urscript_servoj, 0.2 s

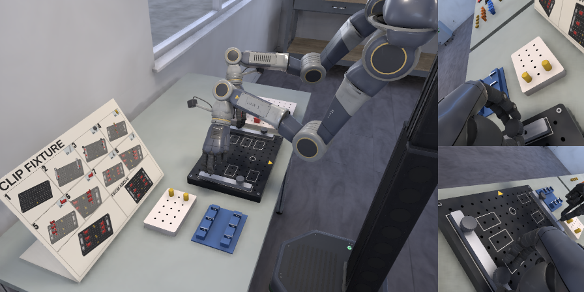R joints 6 40 -24 53 52 -99 -99, 489 -67 53, -1 0 -100, -43 90 0, 33, tips 15 23 124, 24 70 125, 6 71 125, -10 40 66, -22 39 60. L joints -11 27 -4 70 -37 -109 103, 488 233 53, 1 4 -100, 12 -99 -4, 18, tips 15 -31 124, 25 -63 125, 6 -63 125, -10 -42 56, -22 -42 51. Torso joints 724. Base. Camera 196 962 709, 28 -76 -59, -94 -35 1
servoj([0.1017, 0.7068, -0.4197, 0.9334, 0.9038, -1.7215, -1.7275]) # right
rq_move(168) # right
set_thumb([0.015, 0.023, 0.124]) # right
set_index([0.024, 0.070, 0.125]) # right
set_middle([0.006, 0.071, 0.125]) # right
set_ring([-0.010, 0.040, 0.066]) # right
set_little([-0.022, 0.039, 0.060]) # right
servoj([-0.1969, 0.4760, -0.0696, 1.2254, -0.6385, -1.9006, 1.7974]) # left
rq_move(208) # left
set_thumb([0.015, -0.031, 0.124]) # left
set_index([0.025, -0.063, 0.125]) # left
set_middle([0.006, -0.063, 0.125]) # left
set_ring([-0.010, -0.042, 0.056]) # left
set_little([-0.022, -0.042, 0.051]) # left
set_torso([0.724])
set_base([0.000, 0.000, 0.0000])

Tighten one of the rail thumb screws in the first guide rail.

set_little([-0.021, 0.039, 0.060]) # right
servoj([-0.1967, 0.4745, -0.0695, 1.2136, -0.6394, -1.8928, 1.8028]) # left
rq_move(247) # left
set_thumb([0.017, -0.051, 0.117]) # left
set_index([0.022, -0.054, 0.122]) # left
set_middle([0.006, -0.052, 0.121]) # left
set_base([0.000, 0.000, 0.0001])
